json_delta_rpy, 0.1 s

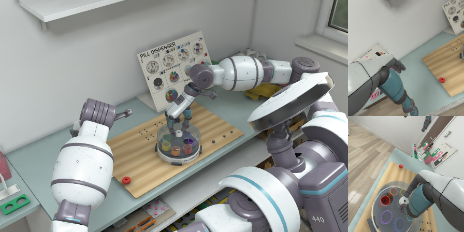R 678 -45 117, 1 -2 -100, 23 97 -2, 13, tips 23 34 153, 24 79 155, 9 55 78. L 613 383 288, 0 0 -100, -100 0 0, 119, tips 22 14 152, 30 -130 154, 6 -130 154. Base. Camera -297 808 1147, 61 -52 -59, -65 -76 0

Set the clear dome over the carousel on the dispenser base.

{"right": {"position": {"x": 0.2, "y": 0.0, "z": -2.4}, "grip": 0.00}}
